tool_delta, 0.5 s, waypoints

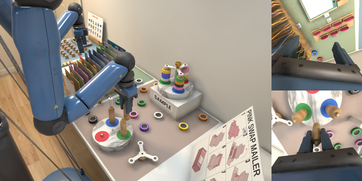R -34 581 677, 1 100 0, -64 0 77, 26. L -318 525 1183, 4 100 8, -4 -8 100, 94. Base. Camera 1573, 1 58 81, 100 -1 0

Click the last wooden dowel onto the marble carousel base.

R614509489499501500489 L500500500 B500500500
